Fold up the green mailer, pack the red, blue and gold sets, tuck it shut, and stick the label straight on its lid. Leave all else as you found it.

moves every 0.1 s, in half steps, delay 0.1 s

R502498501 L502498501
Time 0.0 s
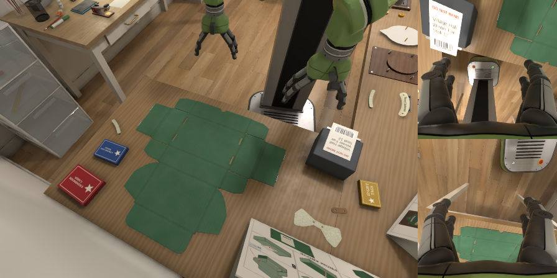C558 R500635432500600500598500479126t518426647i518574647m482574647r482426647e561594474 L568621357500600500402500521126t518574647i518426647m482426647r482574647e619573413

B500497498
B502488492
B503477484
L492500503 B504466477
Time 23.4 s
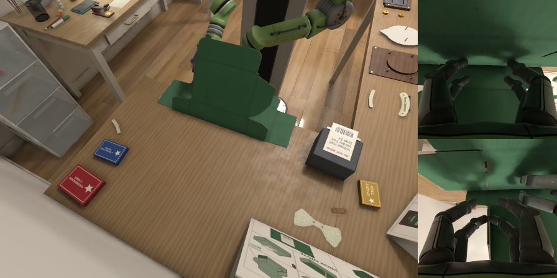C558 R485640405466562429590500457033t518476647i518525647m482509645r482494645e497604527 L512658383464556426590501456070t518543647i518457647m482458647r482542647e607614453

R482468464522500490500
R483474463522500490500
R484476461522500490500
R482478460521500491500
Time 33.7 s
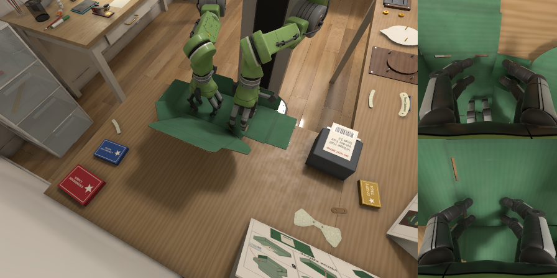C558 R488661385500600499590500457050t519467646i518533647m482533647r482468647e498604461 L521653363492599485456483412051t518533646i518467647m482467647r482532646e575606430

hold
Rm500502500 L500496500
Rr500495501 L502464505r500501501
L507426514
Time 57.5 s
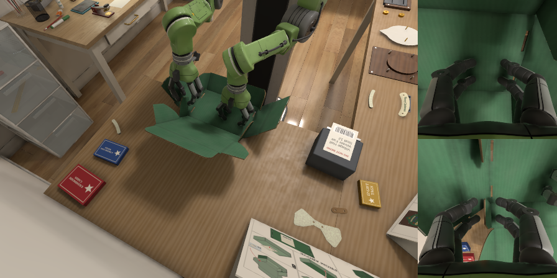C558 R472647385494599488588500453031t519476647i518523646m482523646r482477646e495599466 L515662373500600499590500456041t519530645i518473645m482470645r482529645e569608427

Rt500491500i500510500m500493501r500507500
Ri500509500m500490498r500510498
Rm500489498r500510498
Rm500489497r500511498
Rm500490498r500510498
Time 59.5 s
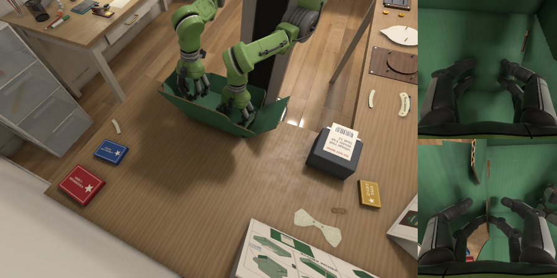C558 R477649391494599487588500453049t519467647i518532646m482507644r482492644e498601472 L515662373500600499590500456041t519530645i518473645m482470645r482529645e569608427

R512518518 L507512505
R508512512 L511478511
R504504506 L511440520500502500500i500495501
R504504506 L508422527494518498500i500497501r500503501
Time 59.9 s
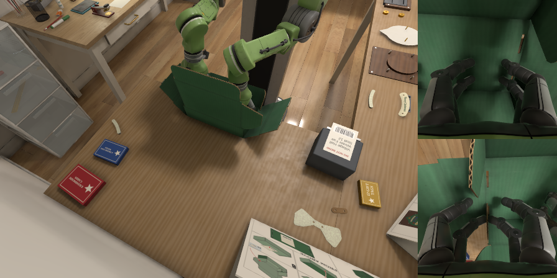C558 R479652394494599488588500453049t519467647i518532646m482506644r482493644e499602477 L516658374500600500590500455046t519532646i518470646m482468646r482531646e570608427

R505508509 L508432538491536496500t500501500i500498500
R504510510 L506454544491548496500
R503510508 L502476542489552495500
R503512503 L501488539489554495500
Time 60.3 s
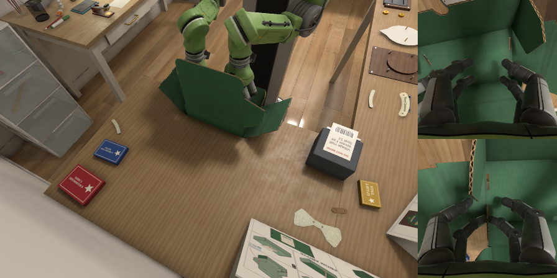C558 R480654396494599488588500453049t519467647i518532646m482506644r482493644e499603478 L517646382501600493574495433049t519533646i518467647m482468646r482533647e573606432

R502514501 L502492538489554495500
R500516500 L503494538487552495500
R500516500 L503494538487552495500e529498529
R499514502t499500500m500493498r500509497 L502494536489552495500e532496528
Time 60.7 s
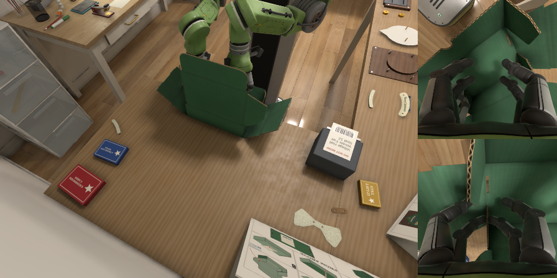C558 R480656396493599487588500453049t519467647i518532646m482506643r482493644e499603479 L518644390499599483541485410050t519533646i518467647m482468646r482533647e578607439

Rm500490497r500511496 L502492536489552495500
R501508503m500490496r500511495 L503494538488552497500
Rt499499499m500489495r500512494 L503494538488552497500
Rm500488494 L503494538489552495500
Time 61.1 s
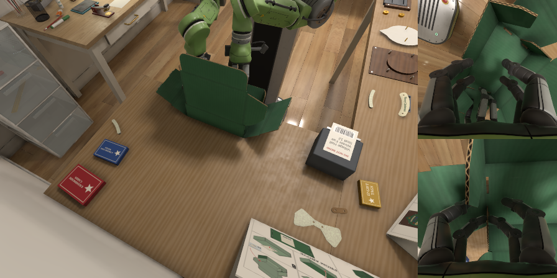C558 R480656396493599487588500453049t518467647i518532646m482507644r482493644e499603479 L518642397494597475502475403050t519533646i518467647m482468646r482533647e585606445

Rt500499499 L502492538489552495500
L502492538488552497500
L503498534488548497500
L502528520493530497500
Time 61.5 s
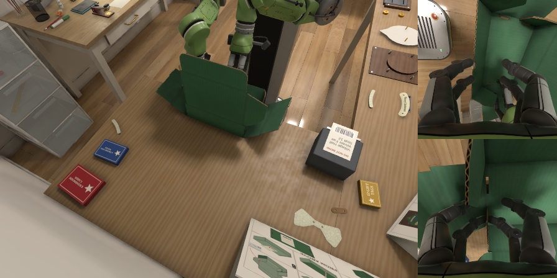C558 R480656396493599487588500453050t518467646i518532646m482506643r482493643e499603479 L518641405486594470464467413050t519533646i518467647m482468646r482533647e594606449

L500558506498510499500
L495560496
L495544487
L487516473
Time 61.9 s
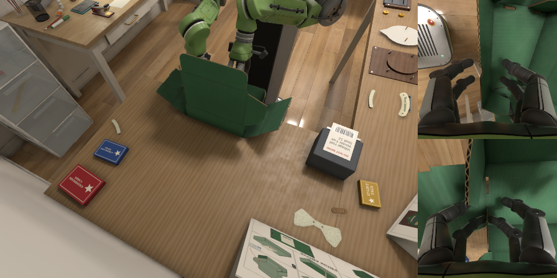C558 R480656396493599487588500453050t518467645i518532646m482506643r482493643e499603479 L518651406484594470456466417050t519533646i518467647m482468646r482533647e598608450

L481492462
L482482464
L485482474
L487484479
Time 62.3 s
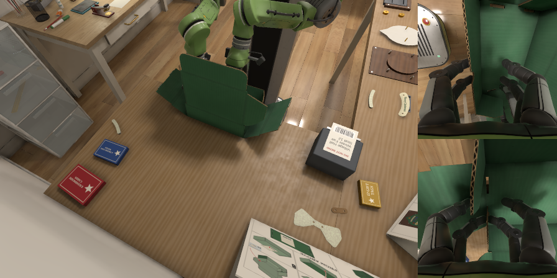C558 R480656396493599487588500453050t518467645i518532646m482506643r482493643e499603479 L514650399484594470456466417050t519533646i518467647m482467646r482533647e593609449

L490488478
L492492484
L494494489m500501500
L496496494i500502500
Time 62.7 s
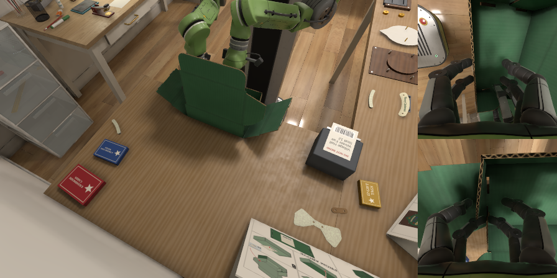C558 R480656396493599487588500453050t518467645i518532646m482506643r482493643e499603479 L512648395484594470456466417051t519533646i518466647m482466646r482533647e589608447

Lm500502500
Lm500503500
Li500503500
Rt501507501i500491500m500493498r500508498
Rt501509503m500490496r500509497 Lm500504500
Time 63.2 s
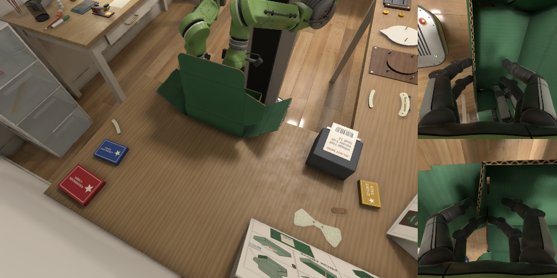C558 R480656396493599487588500453049t518467645i518532646m482506643r482493643e499603479 L512648394484594470456466417051t519533646i518466647m482465647r482533647e588608446

Ri500490500r500509498 Li500503499
Rt500504502i500490499m500489495r500510497 Lm500504500
Ri500490498m500488494r500511496 Li500503500
Ri500490498r500512494 Li500503500
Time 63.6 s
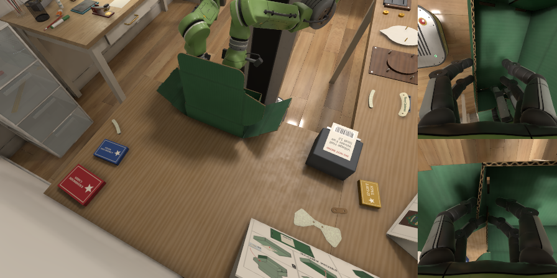C558 R480656396493599487588500453029t519476648i518520646m482506643r482492645e499603479 L512648394484594470456466417050t519533646i518467646m482467647r482533647e588608446

Ri500490498m500488494r500513494
Rt500501500i500491498
Lm500504499
hold
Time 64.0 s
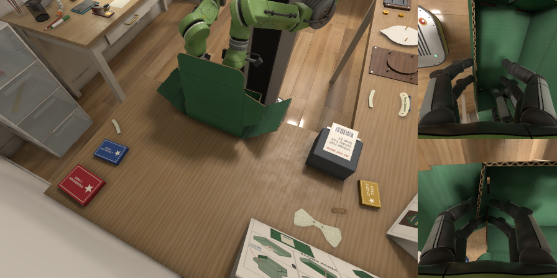C558 R480657396493599487588500453017t519477649i518509644m482506643r482492644e499603479 L512648394484594470456466417050t519533646i518467647m482467647r482533647e588608446

Ri500492498m500491497r500511495
Rm500490497r500512494
Rr500513494 Li500501500
hold
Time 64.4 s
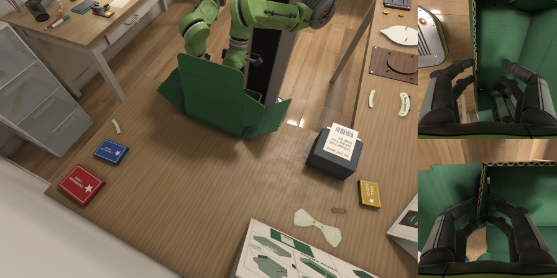C558 R480657396493599487588500453009t519477649i518502642m482506644r482492644e499603479 L512648394484594470456466417049t519533646i518468647m482467647r482533647e588608446

Rm500488495
R501508503t500502501m500487494 Lm500502499
R501514503
R500518504
R500522504 Lm500502500
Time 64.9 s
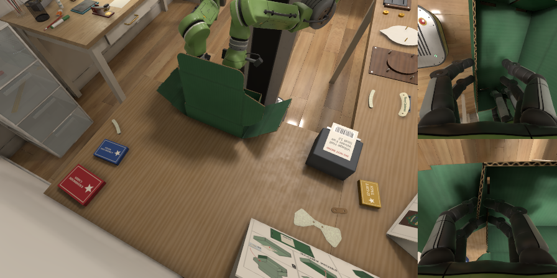C558 R480657395493599487588500453006t519479649i518500641m482506643r482492644e499603479 L512648395484594470456466417049t519533646i518468647m482467646r482533647e588608446

R500526504m500493497r500510497 L502492496501502498500i500500499
R500526504m500489495 L513452484504506495500
R500524504r500511496 L527414466510516491500
R501518503m500488494r500512494 L546418441513534484500
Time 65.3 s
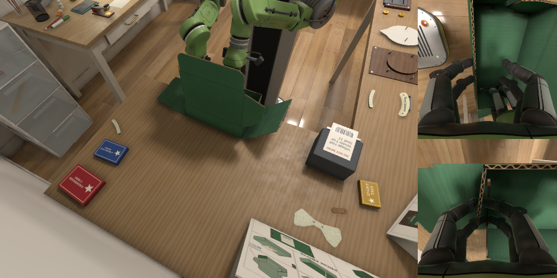C558 R480660396493599487588500453005t518480649i518500641m482506644r482492644e499604479 L513643393485595471454468417050t519533646i518467646m482467646r482533647e587607446

L564442420516554478500m500499500
R501520503r500513494 L575458410514564476500i500499500
L580468408511564479500
L585480412505562483500
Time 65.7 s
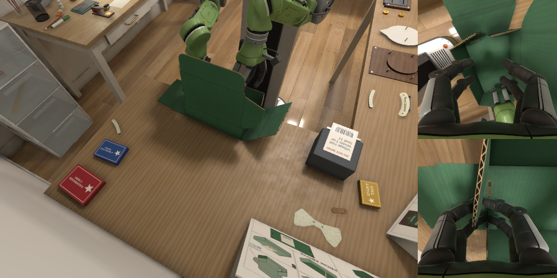C558 R480660396493599487588500453005t519480649i518500641m482506643r482492644e499604478 L526629378490599486424484437049t519533646i518468646m482468646r482533647e581598437

L590490419501562487500
L595498423498560490500
L595502423494558493500
L583510426485564494500
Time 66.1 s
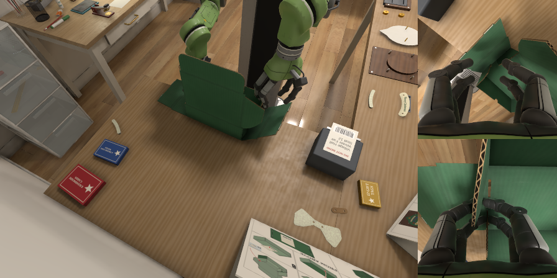C558 R480660396493599488588501453005t519480649i518500641m482506643r482492644e499604478 L545627360495600492403493478050t519533646i518467646m482468646r482533647e581590430

L566522435478570495500
L547532446468572498500e520522519
L527534457465568501500e519526532
L510524476476542501500
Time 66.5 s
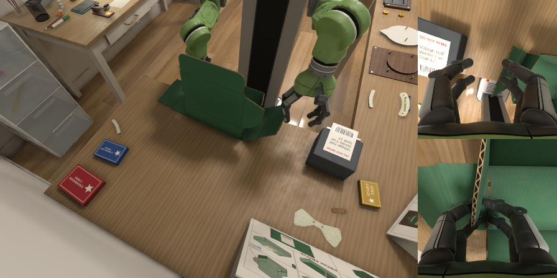C558 R480660396493599488588501453005t519480649i518500641m482506643r482492644e499604478 L560631345490598481404496529050t519533646i518467646m482468646r482533647e585591428

L501508492
L498502499
hold
hold
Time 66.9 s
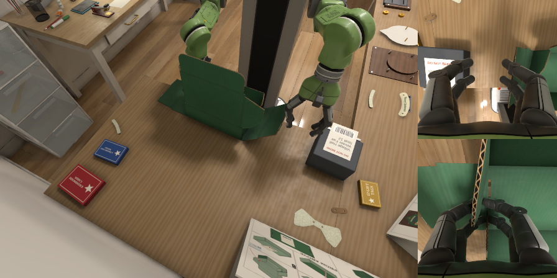C558 R480660396493599488588501453005t519480649i518500641m482506643r482492644e499604478 L562633342485595473411500547050t519533646i518467646m482468646r482533647e587594431

hold
Ri500506504m500490497r500511496
hold
Ri500506504r500512495
Ri500504502m500489496r500512494
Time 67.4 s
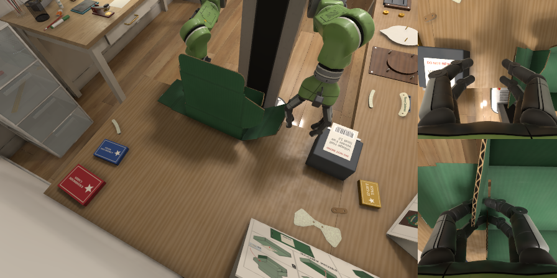C558 R480660396493599488588501453009t519480649i518504644m482506644r482492644e499604478 L562634342486595473411500546050t519533646i518467646m482468646r482533647e587594431

Rm500488495r500513494
Rm500487494
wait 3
L491484537519504491500
L482470575534508480500
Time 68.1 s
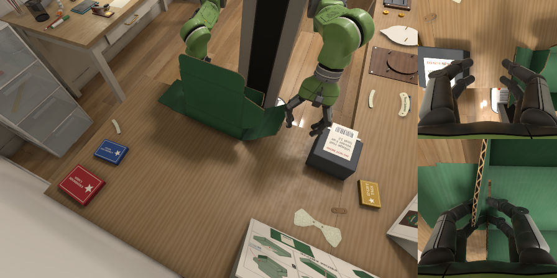C558 R480660395493599488588501453012t519480649i518508646m482506644r482492644e499604478 L562634342486595473411500546050t519533646i518467646m482468646r482533647e587594431

L468474593529506482500
L455490596519504491500
L449502596
L445508594503500499500
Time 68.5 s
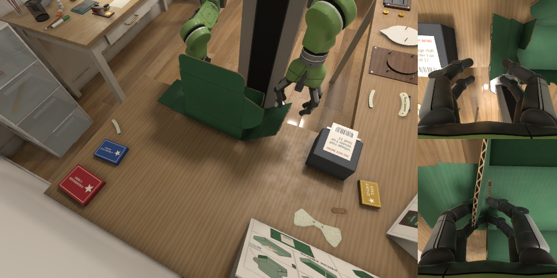C558 R480660395493599488588501453012t519480649i518508646m482506644r482492644e499604478 L556629361495600491414500550050t519533646i518467646m482468646r482533647e586588435

L447516595497500503500
L451524597493500506500
L457534597485500511500
L464544596476500516500
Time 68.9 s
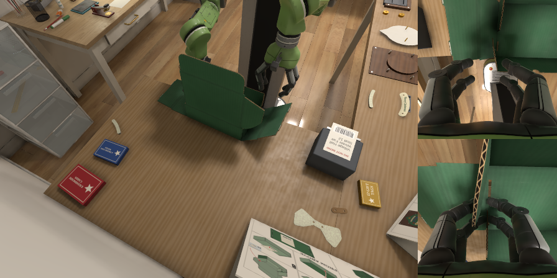C558 R480660395493599488589501453012t519480649i518508646m482506644r482492644e499604478 L545632382494599488414501550050t519533646i518467646m482468646r482533647e591592449

L469552595471500518500
L470556587470500520500
L469572563478500517500
L466582534486500512500
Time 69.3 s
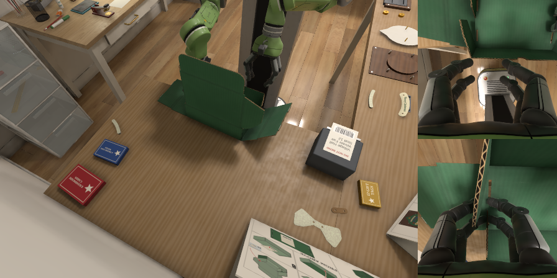C558 R480660395493599487589501454012t519480649i518508646m482506644r482492644e499604478 L537642401483593467413501550050t519533646i518467646m482468646r482533647e612598461

R500518504501500498500 L468562498493502506500
L472532473498502504500
L480506470502500501500
L486494477505500498500
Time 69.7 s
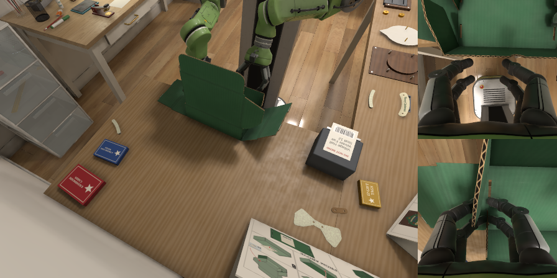C558 R480660395492599488589501454012t519480649i518508646m482506644r482492644e499604478 L531655402478590461414500550050t519533646i518467646m482468646r482533647e614602458

R500518504e500502504 L488490482508500497500i500500501e466522492
Re500498504 L490490483508500497500
R500512504 L491494485506500496500
R500506504 L492496488503500497500
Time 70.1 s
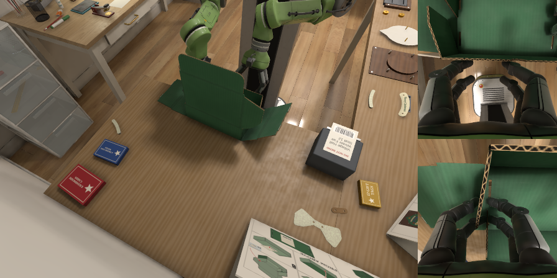C558 R480660395492599488589501454012t519480649i518508646m482506644r482492644e499604478 L529654399480592466414499550050t519533646i518467646m482468646r482533647e608605457

R500500504m500492497r500510497 L496498494t500500501
R500494504m500488495r500511496
Rm500488493 Lt500502501
Rm500487494r500513494 L501500503
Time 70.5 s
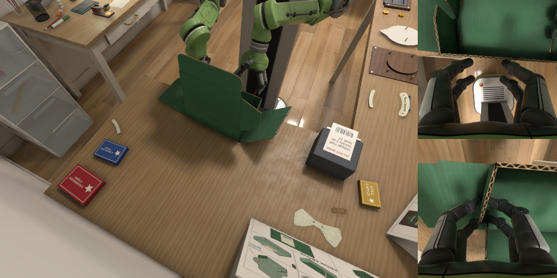C558 R480659396493599488589500454012t519480649i518508646m482507644r482492645e499603479 L528653397481593468414500550049t519532647i518467647m482468646r482533647e605605456

Rt500501501
Rm500488494
hold
hold
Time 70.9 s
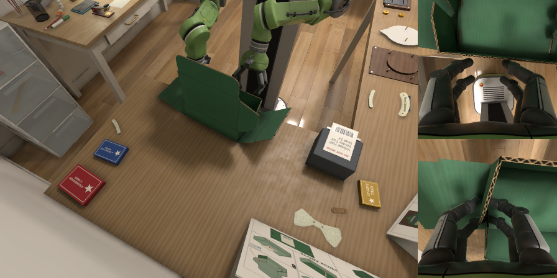C558 R480659396493599488589500453012t519480650i518508646m482506644r482492645e499603479 L528653397481593467414500550050t518533647i518467647m482468646r482533647e605605456

L501500503t499501500
L503500503
Lt500501499
hold
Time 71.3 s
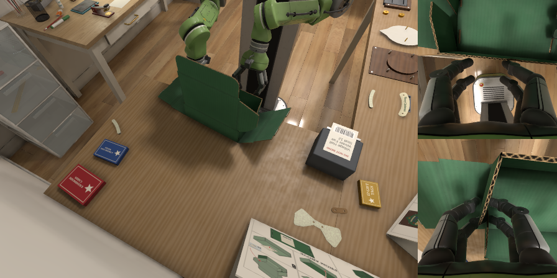C558 R480659396493599488589500453012t519480650i518508646m482506644r482492645e499603479 L528653397481593467414500550050t518533647i518467647m482468646r482533647e606605456

L499500502
hold
Rt500526488m500490495r500512494
Rm500487494r500513494
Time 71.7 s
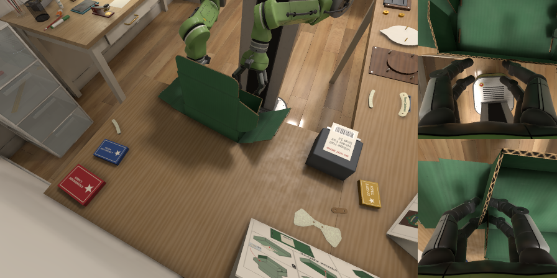C558 R480659396493599488589500453011t519481650i518508646m482506644r482492645e499603479 L528653397481593467414500550051t518533646i518467647m482468646r482533647e606605456

hold
Rt500511494i500496500
Ri500490498 Lt500500501
hold
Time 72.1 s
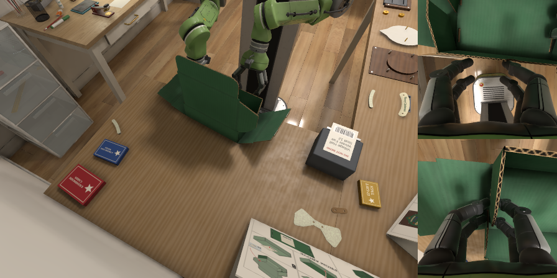C558 R480659396493599488589500453000t519500643i518514649m482506644r482492644e499603479 L528653397481593467414500550050t518533646i518467647m482468646r482533647e606605456

hold
hold
Lt501501500
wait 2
L502464501
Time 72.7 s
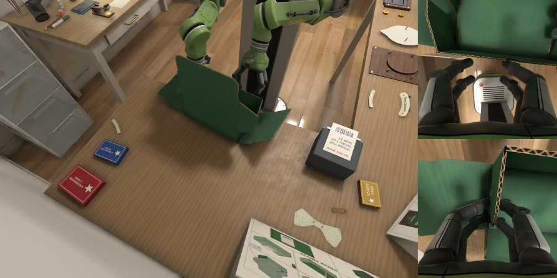C558 R480659396493599488589500453000t519500643i518514649m482506644r482492644e499603479 L528653397481593467414500550050t519533647i518467647m482468646r482533647e606605456

L501432498503500497500
L495440487515504489500
L489464474530508480500
R500500500 L485480463538510477500t499500500
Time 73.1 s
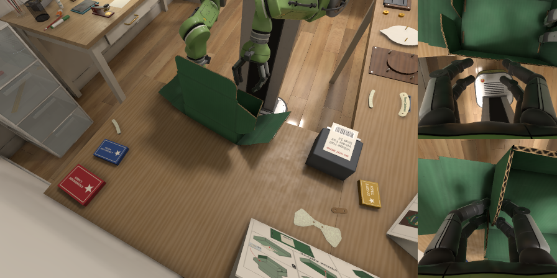C558 R480659396493599488588500453000t519500642i518514649m482506644r482492644e499603479 L528643396484595472414500552051t519534647i518467647m482468646r482533647e601603454

L485490463535510478500
L491514479521506487500
L498538495
L503548503
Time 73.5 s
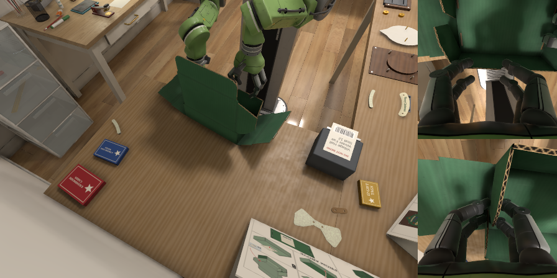C558 R480659396494599488589500453000t519500642i518514649m482506644r482492644e499603479 L525644390497600496418500557051t518533647i518467647m482468646r482533647e584598442

L506542507500498500500
L506524511
L506506518500496500500
L505500524499490502500
